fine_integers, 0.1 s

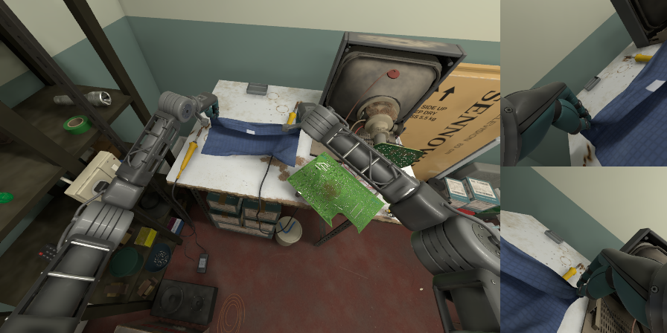R 770 -102 857, 34 -2 -94, 94 3 34, 0, tips 16 40 125, 21 53 126, 3 46 125, -13 47 122. L 792 234 847, 35 -2 -94, -89 29 -34, 0, tips 15 -40 125, 22 -52 126, 4 -48 126, -13 -47 122. Base. Head 8 55. Camera 231 10 1320, 57 8 -82, 14 -99 0
77039,-10189,85699,19972,20493,3263,0,1572,4002,12491,2124,5306,12631,297,4647,12501,-1274,4714,12160,79168,23366,84682,-16936,22881,-3266,0,1511,-4008,12455,2241,-5152,12607,400,-4849,12577,-1254,-4719,12184,0,0,0,1397,9602

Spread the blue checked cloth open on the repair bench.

73792,-10103,84607,20793,21312,2023,0,2226,8494,9651,1849,2417,11095,599,3390,11720,-1275,4709,12161,76833,23537,83882,-17631,23823,-2082,0,2180,-8414,9713,1695,-2128,10896,517,-3431,11683,-1253,-4711,12180,-3,-8,0,1409,9602
